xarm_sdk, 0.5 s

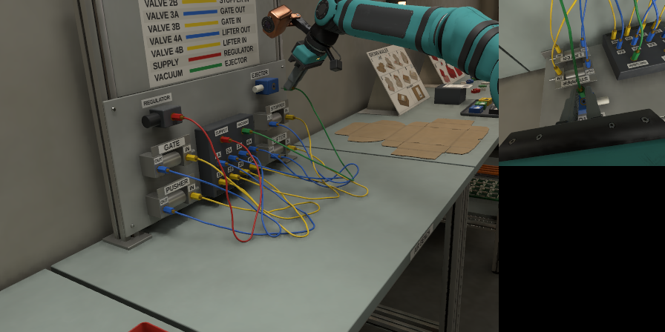R 950 148 270, 51 34 -79, -55 83 0, 14. Camera -236 702 472, 90 -31 -31, -35 -93 -7
arm.set_servo_cartesian([949.7, 147.7, 269.9, 179.9, 38.0, -146.6])
arm.set_gripper_position(106)

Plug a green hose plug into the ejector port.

arm.set_servo_cartesian([975.2, 157.7, 271.5, 179.9, 38.0, -146.7])
arm.set_gripper_position(0)
